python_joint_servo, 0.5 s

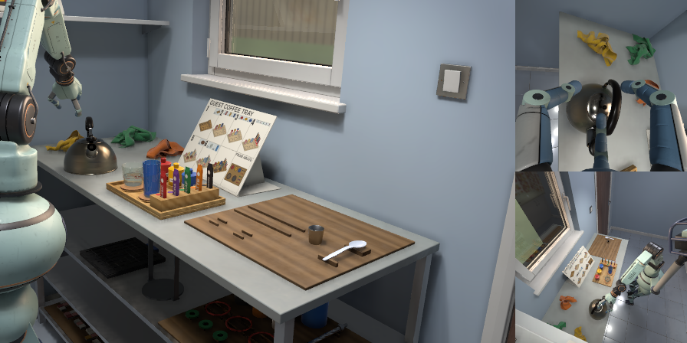R joints -54 26 105 47 2 34, 377 549 241, 37 61 -70, 88 -47 5, 66, tips 0 -41 147, 35 21 147, -35 20 147. Torso joints 319. Base. Camera -361 -1270 560, 65 71 -28, 75 -66 5
arm.servo_j([-0.949, 0.462, 1.825, 0.815, 0.026, 0.588])
arm.gripper.move(0.066)
arm.move_thumb(0.000, -0.041, 0.147)
arm.move_index(0.035, 0.021, 0.147)
arm.move_middle(-0.035, 0.020, 0.147)
torso.move(0.319)
base.move(0.000, 0.000, 0.000)

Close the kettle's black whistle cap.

arm.servo_j([-0.843, 0.535, 1.557, 0.331, 0.582, 1.216])
